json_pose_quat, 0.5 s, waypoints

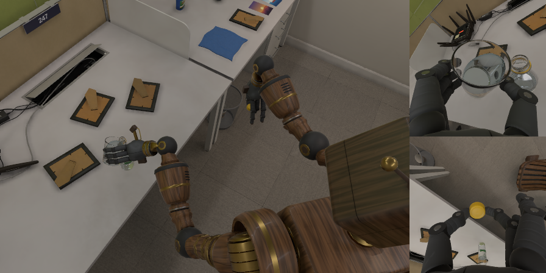R 714 -40 1035, 0 0 -100, -100 -3 0, 24, tips 0 -22 144, 23 77 146, 0 19 146, -23 77 146. L 636 542 972, 35 82 -46, 59 -57 -57, 67, tips 0 45 145, 23 -39 146, 0 -39 146, -23 -38 147. Camera -78 470 2086, 53 -22 -82, -25 -96 9
{"right": {"position": [0.714, -0.040, 1.035], "rotation": [0.002, 0.719, -0.695, -0.001], "gripper": 0.024, "thumb": [0.000, -0.022, 0.144], "index": [0.023, 0.077, 0.146], "middle": [0.000, 0.019, 0.146], "ring": [-0.023, 0.077, 0.146]}, "left": {"position": [0.636, 0.542, 0.972], "rotation": [0.419, -0.829, -0.200, -0.310], "gripper": 0.067, "thumb": [0.000, 0.045, 0.145], "index": [0.023, -0.039, 0.146], "middle": [0.000, -0.039, 0.146], "ring": [-0.023, -0.038, 0.147]}}

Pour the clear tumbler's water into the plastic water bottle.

{"right": {"position": [0.713, -0.041, 1.036], "rotation": [0.002, 0.715, -0.699, 0.000], "gripper": 0.009, "thumb": [0.000, 0.005, 0.132], "middle": [0.000, -0.020, 0.123]}, "left": {"position": [0.636, 0.542, 0.974], "rotation": [0.419, -0.829, -0.200, -0.312], "gripper": 0.053, "thumb": [0.000, 0.013, 0.138], "index": [0.023, -0.022, 0.144], "middle": [0.000, -0.021, 0.143], "ring": [-0.023, -0.020, 0.144]}}
